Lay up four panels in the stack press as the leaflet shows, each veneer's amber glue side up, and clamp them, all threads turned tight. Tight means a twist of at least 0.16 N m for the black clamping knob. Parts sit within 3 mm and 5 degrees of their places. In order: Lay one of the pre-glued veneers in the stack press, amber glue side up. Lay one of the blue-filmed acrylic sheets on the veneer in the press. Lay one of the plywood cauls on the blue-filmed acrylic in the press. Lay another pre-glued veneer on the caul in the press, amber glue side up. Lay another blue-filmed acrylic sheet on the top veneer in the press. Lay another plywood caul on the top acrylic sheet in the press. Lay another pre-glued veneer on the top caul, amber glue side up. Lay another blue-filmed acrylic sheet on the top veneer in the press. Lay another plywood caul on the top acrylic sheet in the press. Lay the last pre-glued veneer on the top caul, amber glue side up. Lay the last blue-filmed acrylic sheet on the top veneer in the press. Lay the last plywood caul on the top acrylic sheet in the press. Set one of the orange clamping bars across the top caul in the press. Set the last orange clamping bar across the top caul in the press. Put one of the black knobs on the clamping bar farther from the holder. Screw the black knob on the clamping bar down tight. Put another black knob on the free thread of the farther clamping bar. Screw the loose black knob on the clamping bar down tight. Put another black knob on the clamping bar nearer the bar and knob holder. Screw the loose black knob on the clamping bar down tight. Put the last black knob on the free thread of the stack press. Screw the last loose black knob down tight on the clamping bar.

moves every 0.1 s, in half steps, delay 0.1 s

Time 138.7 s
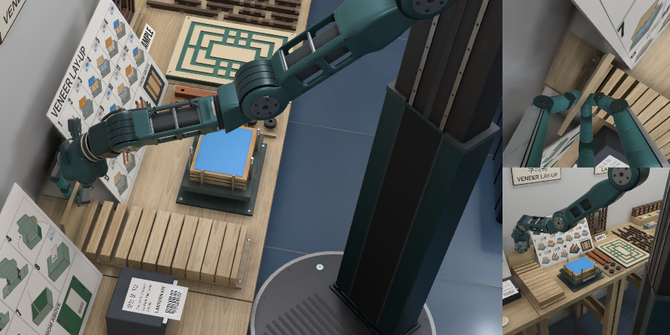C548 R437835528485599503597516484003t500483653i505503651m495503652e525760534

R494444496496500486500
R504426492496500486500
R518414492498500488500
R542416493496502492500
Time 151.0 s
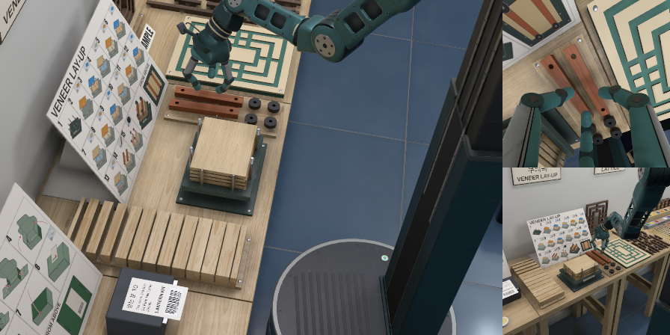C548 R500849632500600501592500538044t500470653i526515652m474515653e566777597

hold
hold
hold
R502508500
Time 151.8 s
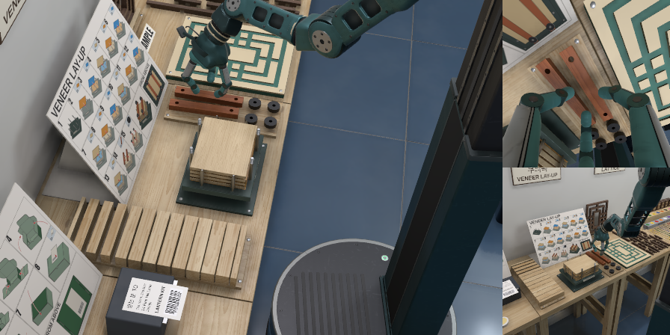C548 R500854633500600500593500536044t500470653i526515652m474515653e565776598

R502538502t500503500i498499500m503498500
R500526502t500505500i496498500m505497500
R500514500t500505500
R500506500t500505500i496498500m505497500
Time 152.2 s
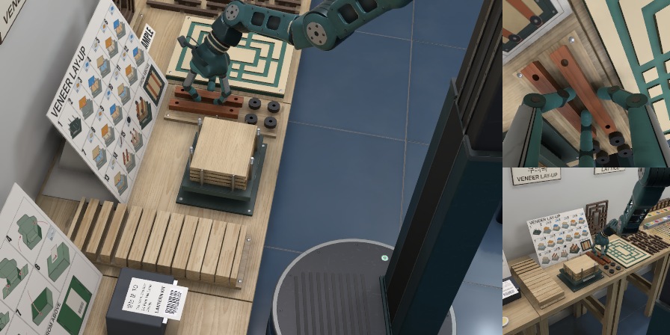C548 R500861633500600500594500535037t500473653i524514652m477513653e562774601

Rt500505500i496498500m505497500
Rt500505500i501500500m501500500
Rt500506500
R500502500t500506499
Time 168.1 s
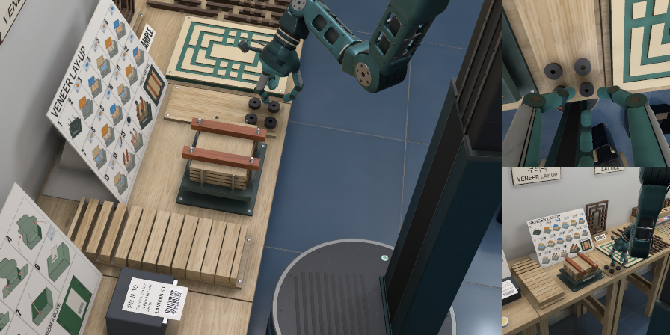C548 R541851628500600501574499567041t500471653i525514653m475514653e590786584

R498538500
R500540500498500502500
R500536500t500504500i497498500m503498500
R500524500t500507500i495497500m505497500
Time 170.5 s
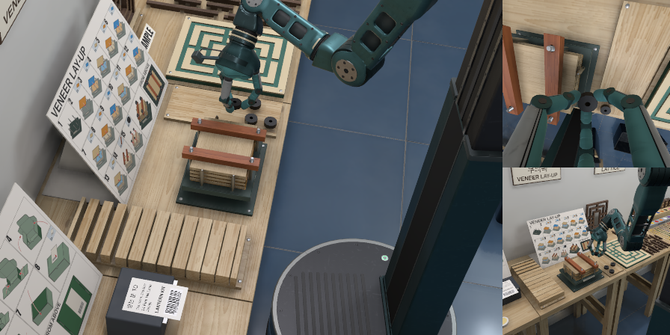C548 R514835600499599486546513588025t500481652i519511652m482511652e578784586

R426468409502456506500
R432478409506452506500
R442490413510446504500
R453498421512442502500m517492492
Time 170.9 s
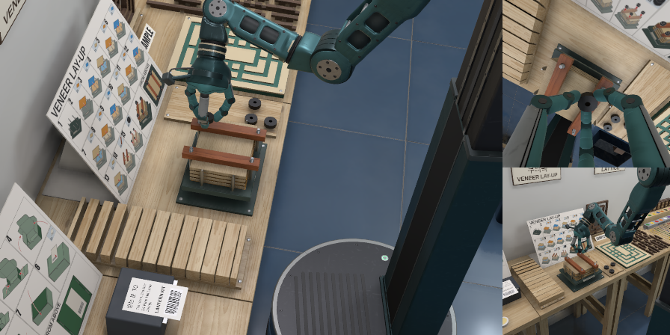C548 R499829581499599489514511598025t500481652i519511652m482511652e565780583

R469506435514446502500m517492492
R481510452512454502500m517492492
R489510468508466502500i483491492m517492492
R494508482504478502500m517492492
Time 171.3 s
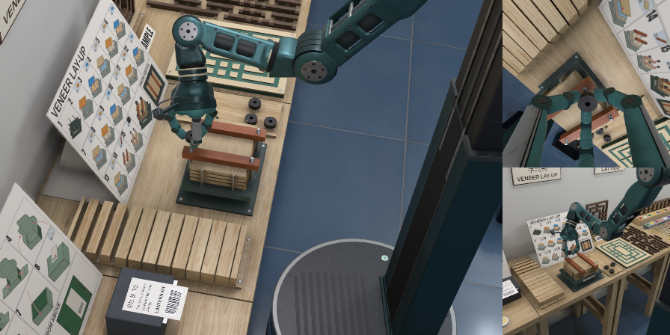C548 R493831568501600499476501597025t500481652i519511652m482511652e554776577

R498504492m517492492
Ri482491491m517492492
Rm517492492
Ri482491491m517492492
Ri482491491m517493492
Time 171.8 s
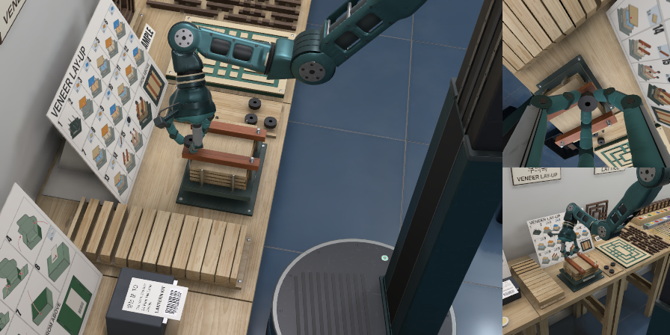C548 R492831566500600500470500595025t500481652i519511652m482511652e553775575

Rt500512495i482491491m517493492
Ri482491491m517493492
Ri482491491m517493492
Ri482491491m517493492
R500502500i482491491m517493492
R500504502i482491491m517493492
R502510502500502500500i482491491m517493492
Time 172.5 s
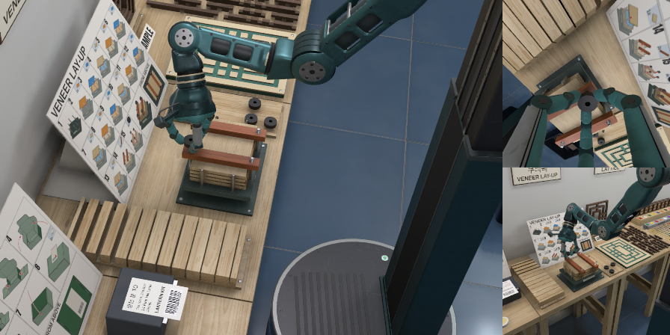C548 R492832566500600500470500596025t500481652i519511652m482511652e553775575

R502512502502504500500i482491491m517493492
R502514500i482491491m517493492
R500512500500502500500i482491491m517493492
R500510500i482491491m517493492
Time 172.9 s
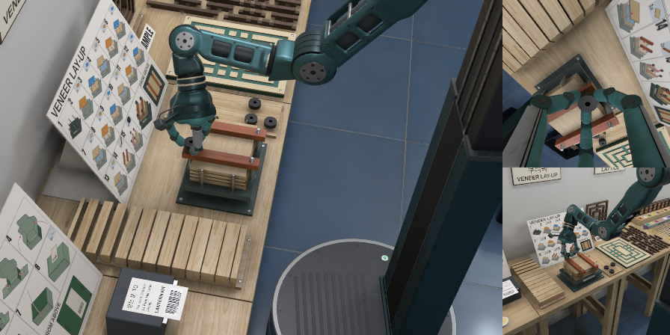C548 R493834567500600500472500596025t500481652i519511652m482511652e553775575

R500506500500502500500i482491491m517493492
R500504500500514500500i482491491m518493492
R500502500500530500500i482491491m518493492
R498502500500554500500i482491491m518494492
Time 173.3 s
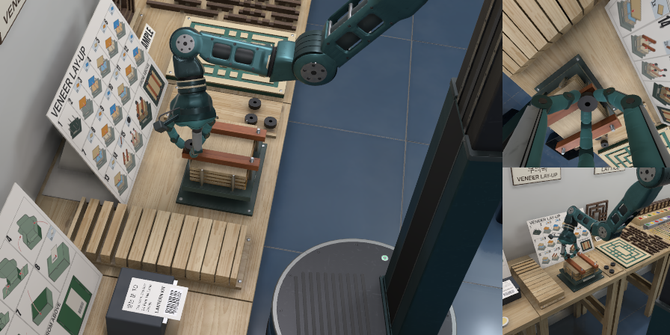C548 R493835567500600500476500597025t500481652i519511652m482511652e554775575

R498502500500576500500i483491491m518494491
R498502502500592500500i482491491m518494491
R498502502502598500500i482491491m518494491
R498502502502598500500i483491491m518494492
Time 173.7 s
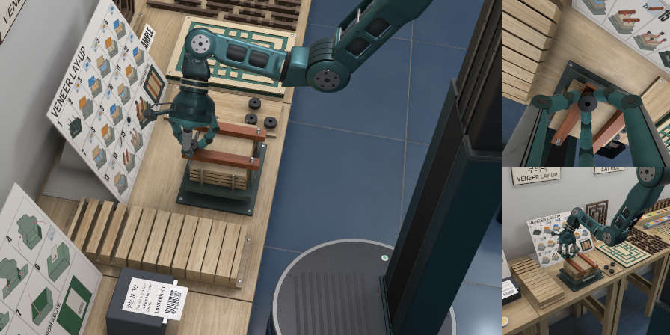C548 R493835567500600500526500597025t500481652i519511652m482510652e562780575

R498502502500598500500i483491491m518494491
R498502502500594502500i483491491m518494491
R498502504502586502500i483491491m518494491
R498502502502562500500i483491491m518494491
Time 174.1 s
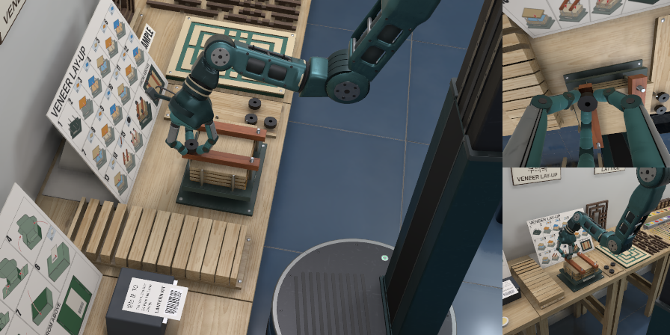C548 R492835567501600500582499557025t500481652i519511652m482511652e572784572

R498502502500536500500t500509496i487493494m514495494
R498502502500520500500t500503499i495498498m505498498
R498502502500514500500t500499500i501500500m499500500
Rt500498500
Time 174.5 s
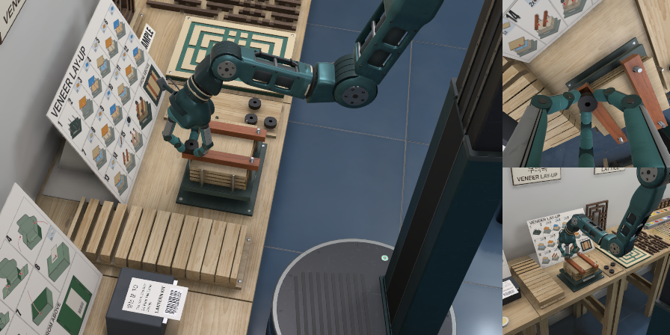C548 R492835567500600500596500527025t500481652i519511652m481511652e574785570

Rt500498500i501501500m499500500
Rt500498500i502501500m499501500
Rt500493500i505503500m496502500
Rt500492500i506504500m493504499
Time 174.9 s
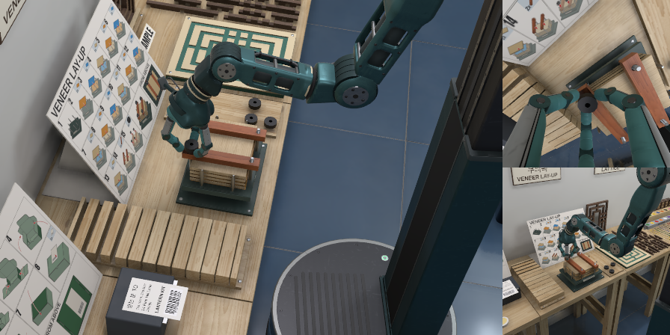C548 R492836567500600500597500524030t500478653i521512652m479512653e574785570

Ri504502500m494503500
Rt500497500m498501500
hold
R504500500500496500500
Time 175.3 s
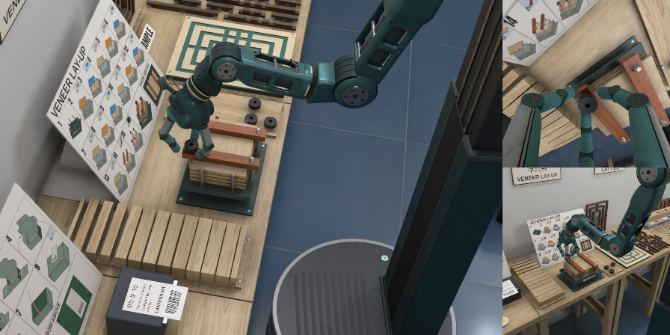C548 R492836567500600501597500524044t500470653i526515652m473515652e574785570

R514498504500472500500
R522494512500446500500
R509494530500434502500
R493498544500432500500
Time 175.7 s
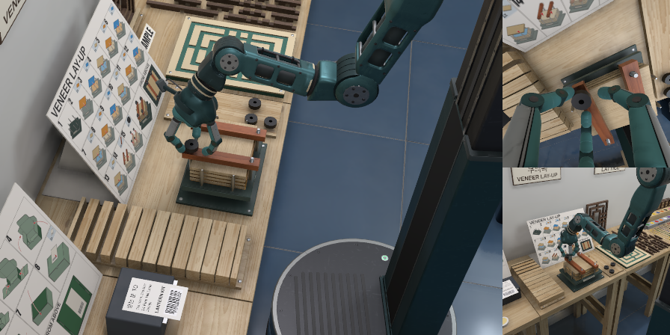C548 R494835569500600501588500548045t500468653i526515652m474515652e576785571

R495500550500430500500
R509502546500430500500t500504499
R523502530500430498500t500505498
R534500511500434498500t500506498
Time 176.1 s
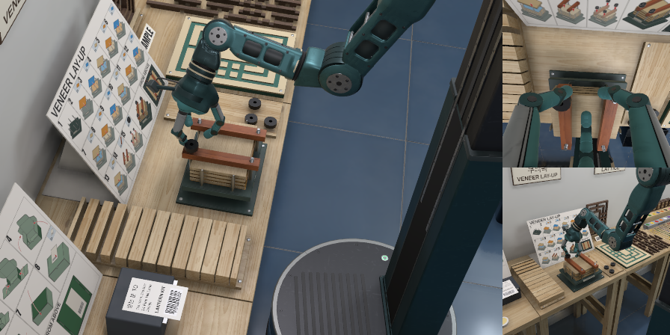C548 R494835578498600501554500584046t500467653i526515652m474515652e569783576

R538502479500458498500
R531502455500484498500
R505502446t500496502
R477504454t500493502
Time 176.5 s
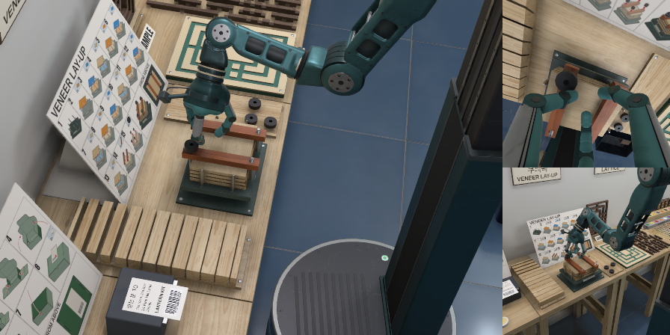C548 R500835574499600500531500595039t500477650i526515652m474515652e570783577

R456504477t500491503
R448502503t500491503
R453502527t500495502
R471500543
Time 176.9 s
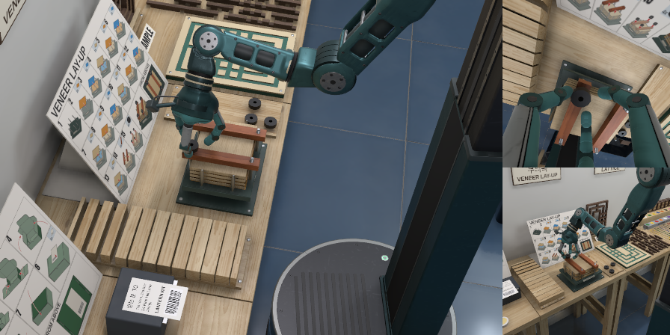C548 R492835570499600500530500595046t500466653i526515652m474515652e564781576

R503500546t500501500
R529498541t500503499
R548500515t500505498
R560502487t500507498
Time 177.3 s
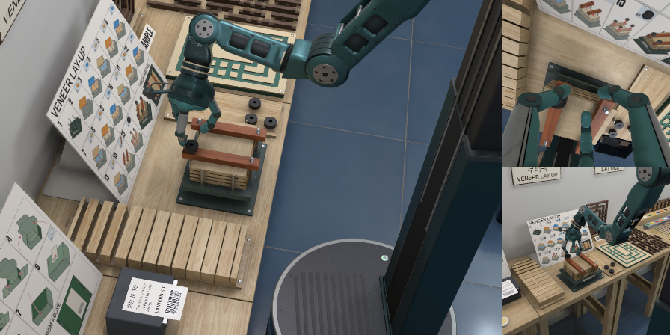C548 R492835580498600501532500595047t500465654i526515652m474515652e562779579

R553504459
R523502444
R487502450t500493502
R459504467t500492502
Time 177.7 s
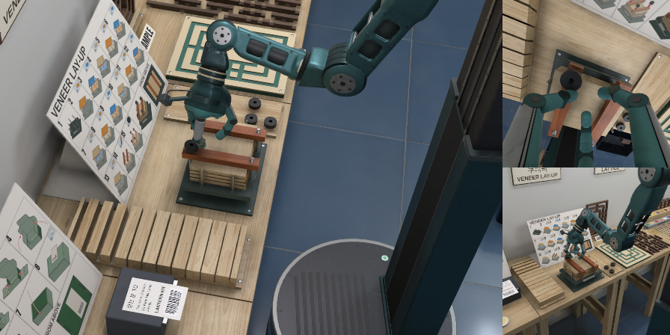C548 R500835573499600500531500595040t500475651i526515652m474515652e570783576

R446504493t500492502
R448502517t500495502
R469500537t500500501
R493498546t500502500
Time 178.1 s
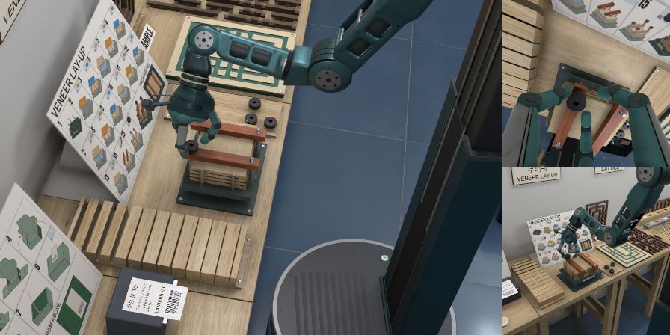C548 R491836572500600500531500595046t500465653i526515652m474515652e563780576

R521498540t500504499
R544498525t500505498
R554502497t500507498
R557504467t500504499
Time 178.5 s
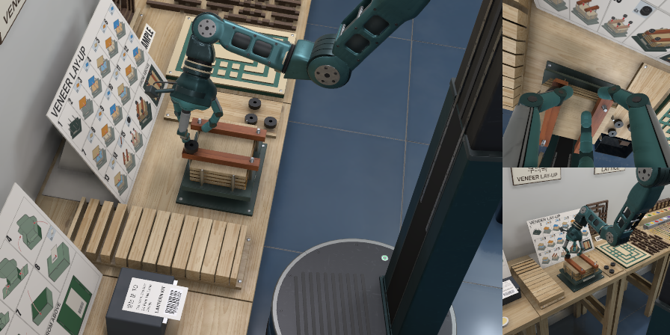C548 R494835580499600501532500595043t500471652i526515652m474515652e563780579

R531502449
R501502444t500494502
R469502459t500492502
R450502481t500491503
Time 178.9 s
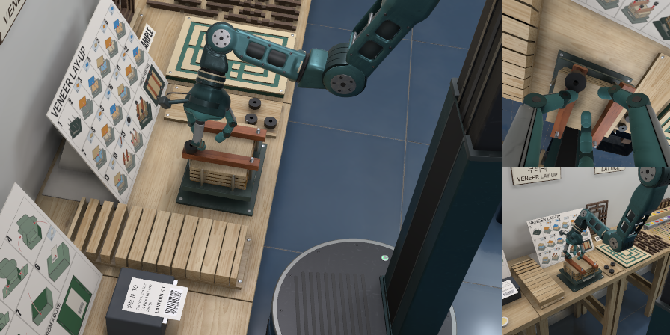C548 R499835571499600500531500595040t500476651i526515652m474515652e570783576

R450502507t500492502
R462502525t500498501
R479500538
R489498536t500503500
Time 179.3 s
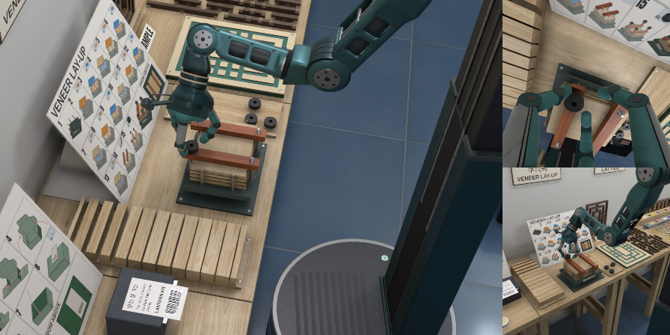C548 R491836573500600500531500595047t500464654i526515652m474515652e562780577

R486498496t500505499
R481498450t500505499
R503500442t500503499
R531500463
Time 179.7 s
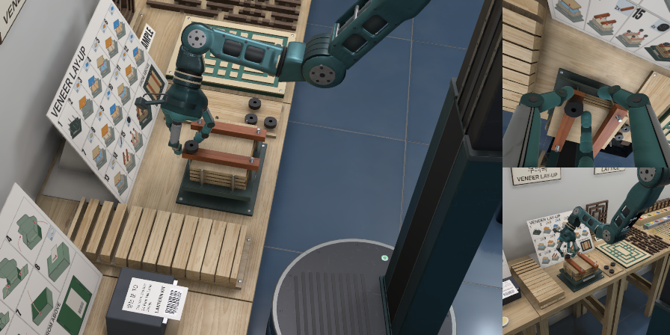C548 R488836570500600501531500595045t500469653i526515652m473516653e559778577

R530500481
hold
hold
hold
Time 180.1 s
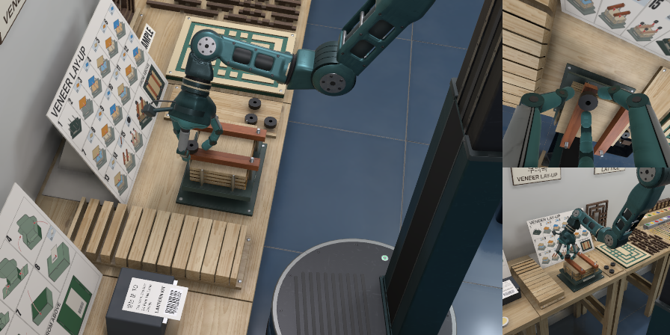C548 R493835566499600501531500595044t500470653i526515652m474515652e564781574

hold
R500500500
hold
hold
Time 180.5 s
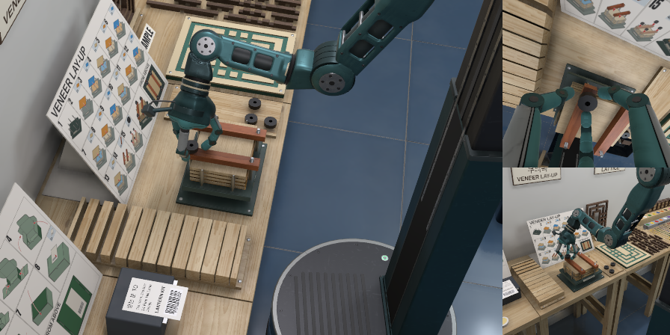C548 R492836567499600500531500595044t500470653i526515652m474515652e564781574

hold
R504502512
R504502524
R491500530
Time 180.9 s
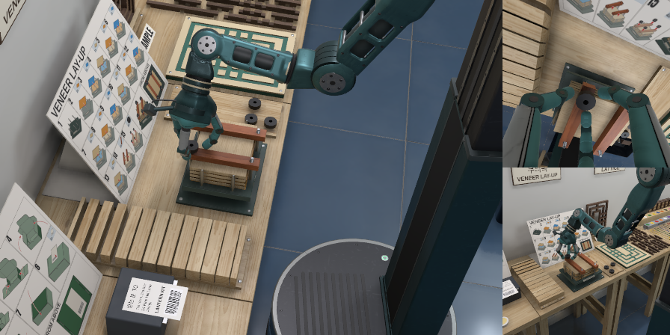C548 R493836568499600500531500595044t500470653i526515652m474515652e564781575

R477500532
R485500542
R503500548t500504499
R529500541t500506498
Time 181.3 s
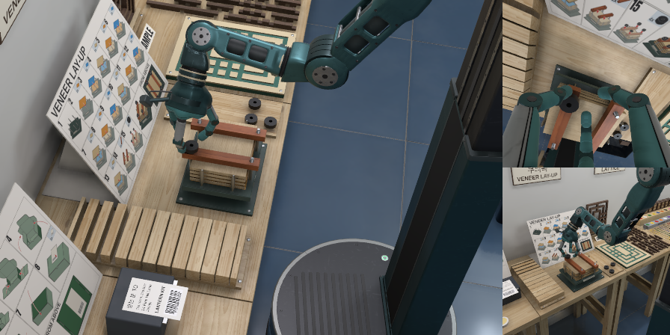C548 R490836575499600500531500595047t500465654i526515652m474515652e561779577

R550500521t500507498
R558502489t500506498
R547502463
R517502448t500497501
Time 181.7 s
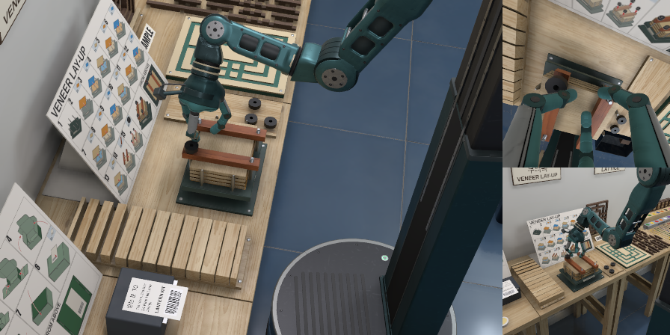C548 R498836578499600500532500595040t500476650i526515652m474515652e567782578

R487502450t500495502
R465502469t500494502
R454502489t500493502
R454500511t500494502
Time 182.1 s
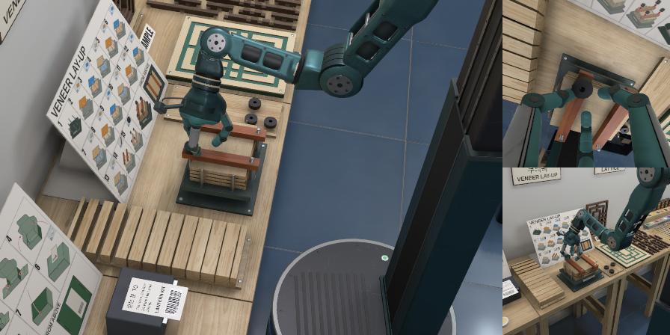C548 R497836569500600500531500595043t500470652i526515652m474515652e568782575

R466500525
R479498540t500501500
R487498540t500504499
R484500500t500506499
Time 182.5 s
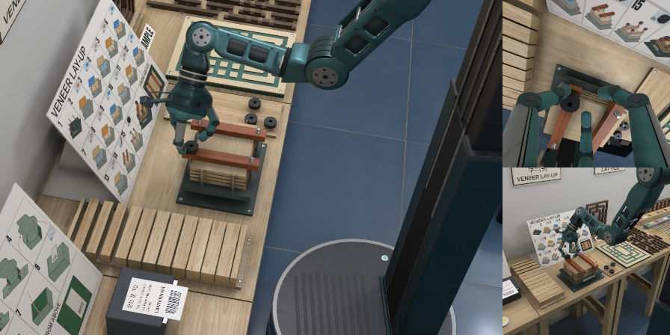C548 R490836575500600500531500595048t500463654i526515652m474515652e561779577

R483500456t500507499
R523500452
R562500475t500501499
R548500497
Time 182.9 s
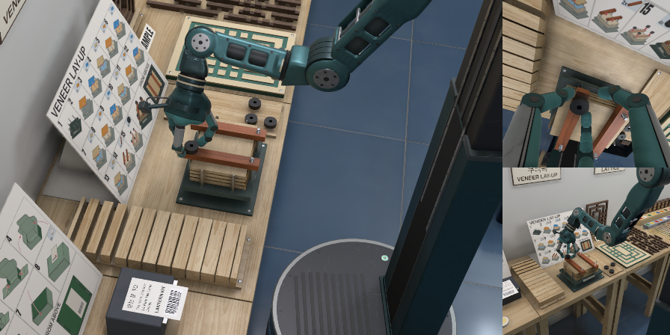C548 R492836569500600501531500595043t500470653i526515652m474515652e561779576

R504498512
R472498521
R463502527
R469502539t500503500
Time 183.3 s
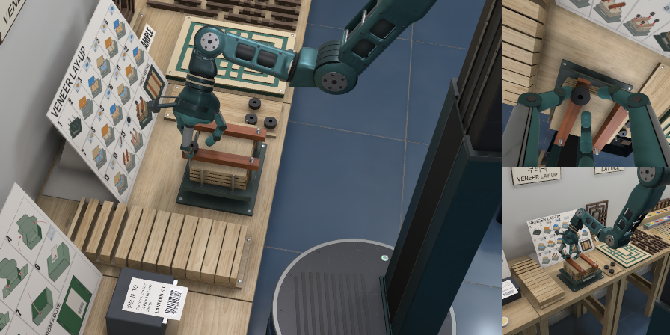C548 R493836571499600500531500595047t500466653i526515652m474515652e565781576

R483502542t500506499
R484500502t500507499
R483498456500494500500
R507498446500460500500
